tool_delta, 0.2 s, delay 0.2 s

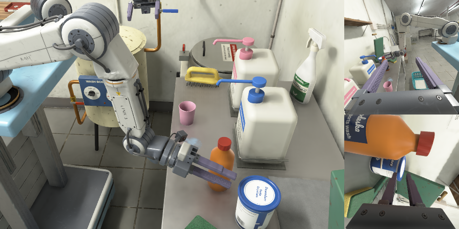R 138 611 472, 91 24 -33, 24 -97 -5, 26. L -97 416 996, 1 7 -100, -100 7 -1, 80. Camera 744, 0 65 76, 100 0 0

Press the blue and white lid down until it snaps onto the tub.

R500540527534501495500 L500500500
